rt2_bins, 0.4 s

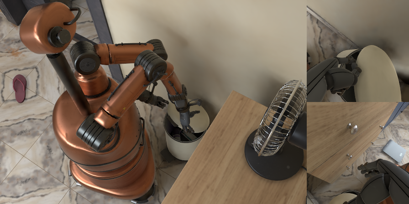R 451 -66 639, 58 9 -81, -50 -75 -44, 81, tips 12 -10 103, 18 89 104, 3 89 105, -11 88 102. L 361 128 473, 76 -59 -26, -4 -45 89, 0, tips 27 -66 79, 24 -93 101, 4 -33 54, -8 -32 49. Camera 232 -766 2291, 2 46 -89, 98 -20 -8

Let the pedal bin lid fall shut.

0 129 114 164 114 127 134 0 128 128 128 128 128 128 128 128 128 128 128 128 119 123 91 136 156 133 255 128 128 128 128 129 129 128 128 128 128 128 128
